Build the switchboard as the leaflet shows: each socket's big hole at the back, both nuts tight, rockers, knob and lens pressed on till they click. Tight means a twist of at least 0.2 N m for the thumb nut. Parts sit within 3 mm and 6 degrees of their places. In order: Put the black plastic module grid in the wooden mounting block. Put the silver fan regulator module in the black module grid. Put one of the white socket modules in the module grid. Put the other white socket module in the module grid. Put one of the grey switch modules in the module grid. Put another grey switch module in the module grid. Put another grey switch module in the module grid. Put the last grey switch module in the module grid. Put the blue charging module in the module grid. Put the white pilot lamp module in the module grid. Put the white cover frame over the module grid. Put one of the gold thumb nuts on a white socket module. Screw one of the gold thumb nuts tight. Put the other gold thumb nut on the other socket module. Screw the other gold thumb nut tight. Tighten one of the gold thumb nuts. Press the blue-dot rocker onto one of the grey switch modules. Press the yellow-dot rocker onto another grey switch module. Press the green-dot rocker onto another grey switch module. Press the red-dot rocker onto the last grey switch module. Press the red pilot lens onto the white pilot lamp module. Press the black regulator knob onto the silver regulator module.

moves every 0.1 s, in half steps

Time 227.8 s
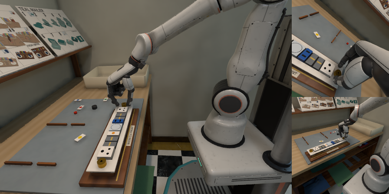C526 R463586413501600500400501506018t520537677i522591678m509562605r486557594l469556584e583481380

R540498485t502504499
R540498524
R519500548i500499500
R481502541i500492499
R450502515i500491499
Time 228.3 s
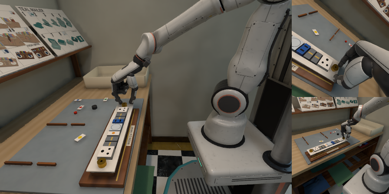C526 R465586419500600500400500506014t521541676i522593678m509561605r486557594l469555584e585482378

R456500478i500497499
R483500456i499500500
R524498460
R549498483t508509499i500501500
R542498521
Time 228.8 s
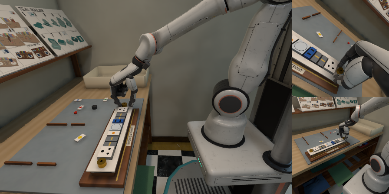C526 R468585413499600500400499506016t522541676i522596679m509561605r486557594l469555584e588482378

R519500548t500501500
R479502540t499499500i500493499
R450500515i500492499
R456500478
R485500455i499500500
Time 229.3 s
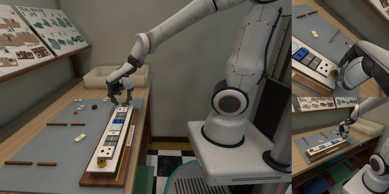C526 R461586416501600500400501506021t515534677i522591678m509561605r486557594l469556584e581481381

R524498460t504505500
R551498484t508510499
R544498522
R517500546t500501500i500499500
R478502541t499499500i501492498
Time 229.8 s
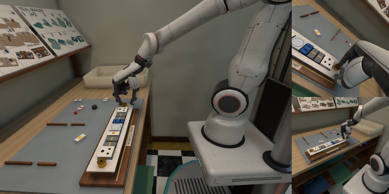C526 R468586418499600500400499506016t522542676i521596679m509561605r486557594l469555584e587482377

R450502515i501491498
R456500478t499499500i500497499
R485498455i499500500
R524498460t504505500
R551498484t508510499
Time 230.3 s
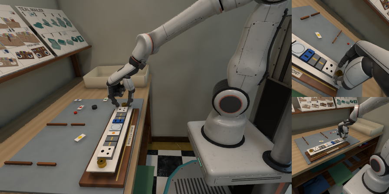C526 R465586412500600500400500506016t520539677i522592678m509561605r486557594l469556584e585482380

R544498522
R517500546t501501500
R479502540t499499500i500492499
R452500513i501492499
R456500478i500498500
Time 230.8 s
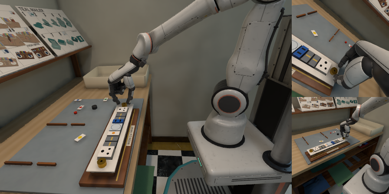C526 R462586418500600500400500506017t520538677i522591678m509561605r486557594l469556584e582481380

R485500455
R524498460
R551498484t509510499
R544498522
R517500546t501501500
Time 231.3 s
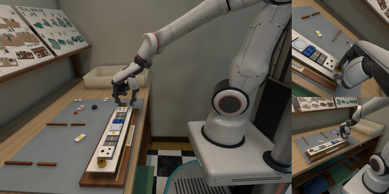C526 R468585415499600500400499506017t523542676i521599679m509562605r486557594l469555584e589482377

R479502540t499499500
R452502513i500492498
R456500478t499499500i500498499
R485500455
R524498460t504505500
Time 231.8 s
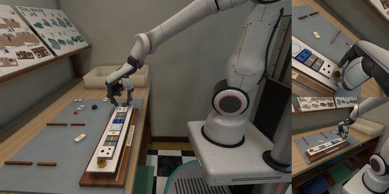C526 R462586413501600500400501506021t517534677i522591678m509561605r486557594l469556584e582481381

R549498483t508510499i500501500
R544498522
R521500547t500501500
R493502545t499499500i500492499
R473500525i500491499
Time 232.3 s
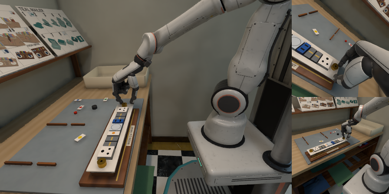C526 R468586419499600500400499506015t522542676i522594678m509561605r486557594l469555584e585482377

R477500510i499497500
Ri499500500
hold
hold
R486500469
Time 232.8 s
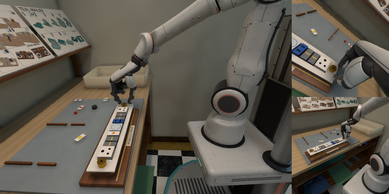C526 R465586420500600500400500506014t522541676i521592678m509561605r486557594l469555584e582481379

R480500444
R510500455
R541498484
R541500522
R516500548
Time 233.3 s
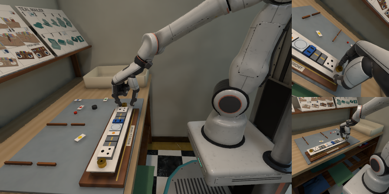C526 R469586415499600501400499506019t521541676i521600679m509562605r486557594l469555584e589483377

R478502541i501491498
R449502513i501491498
R456500478i500497499
R486498456i499500500
R524500460
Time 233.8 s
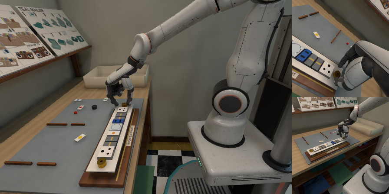C526 R462586415501600500400501506021t516534677i522591677m509561605r486557594l469555584e582481381

R549500483t507509500
R544498522t503505500
R519498548t500501500i500499500
R479502542t499499500i500492499
R449502516i501491499
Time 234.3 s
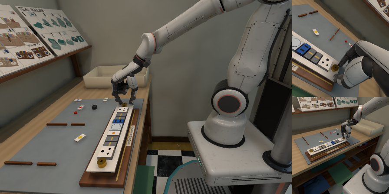C526 R465586419500600500400500506014t522542677i521593678m509561605r486557594l469555584e585482378

R453500479i500497500
R485498455t500499500i499500500
R525500459t504505499i499501500
R551500484t509510499
R544500522t504506499
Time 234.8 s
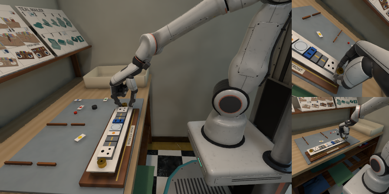C526 R468586413499600500400499506016t522541677i521596679m509562605r486557594l469555584e588482378

R517500546t500501500
R479502540t499499500
R450500515i501492498
R456500478i500497499
R485500455i500499500
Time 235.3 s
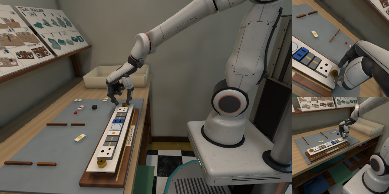C526 R462586416501600500400501506021t515535677i522591678m509561605r486557594l469555584e581481381

R524500460
R549498483t508509499i500501500
R542500521t504506499i500499500
R517500546t500501500
R479502540
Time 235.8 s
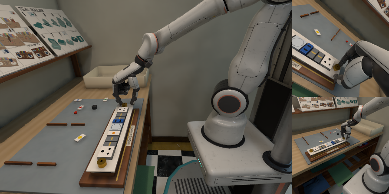C526 R468586418499600500400499506015t522542676i522595679m509561605r486557594l469555584e587482377

R450500515t499499500i500492498
R455500480i500497499
R485498455i499500500
R525498459
R549498483t508509499
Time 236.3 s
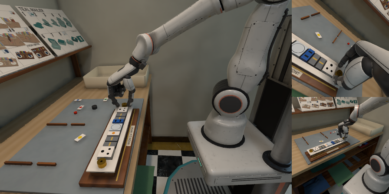C526 R465586412500600501400500506016t521539677i521592678m509561605r486557594l469555584e585482380

R544500522
R519500548t500501500
R479502540i501493499
R449500513i501492498
R456500478t500499500i500498499
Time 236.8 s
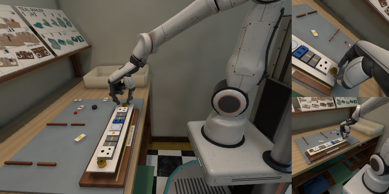C526 R462586418500600500400500506017t520538677i522591678m509561605r486557594l469555584e582481380

R485500455
R524498460t505505500
R550498481t509509500
R545498520t505507499
R521500547t500501500
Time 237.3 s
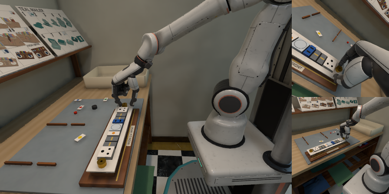C526 R468585414499600501400499506017t523542677i521599679m509561605r486557594l469555584e589482377

R493502545
R473502525i500491499
R477500510t499499500i500497500
Ri500499500
Ri500501500
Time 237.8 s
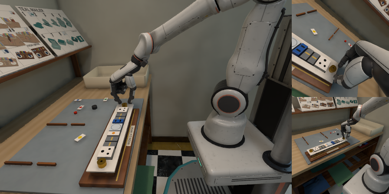C526 R465586420500600500400500506014t522541677i522591678m509561605r486557594l469555584e582481379

R501500498
R501500496500498500500
R502500478500488500500
R502500461500476500500
R503500470500470500500
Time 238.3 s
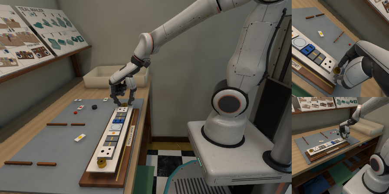C526 R465586415500600501400500494014t521541677i522592678m509561605r486557594l469555584e583481379

R502502491500470500500i499500500
R499502502497470500500
R499504502497472500500
R500504503497482500500
hold
